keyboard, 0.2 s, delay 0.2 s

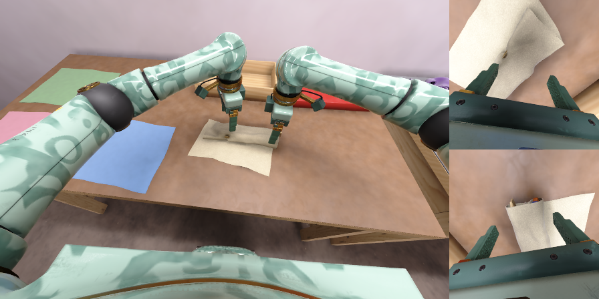R 163 414 351, 1 100 0, -23 0 -97, 98. L 13 408 391, 1 100 -2, -25 2 97, 88. Base. Camera 480, 0 84 54, 100 0 0

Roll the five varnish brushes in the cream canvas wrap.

L> d6 f2 s3 e8 z8
